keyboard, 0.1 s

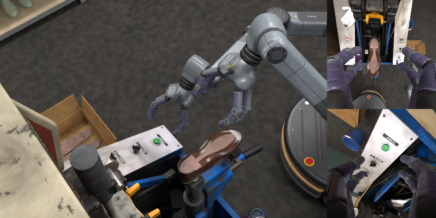R -115 1463 894, -52 73 -44, 84 36 -40, 88, tips 22 -51 178, 22 56 177, -22 56 177, -22 -55 177. L 64 1037 683, -51 82 -26, -57 -9 82, 99, tips 22 60 176, 22 -59 176, -22 -60 176, -22 59 176. Camera 2130, -7 83 55, 100 8 0

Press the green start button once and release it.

R> x88 thumb 0 29 -7 index 0 -18 2 middle 0 -18 2 ring 0 17 3
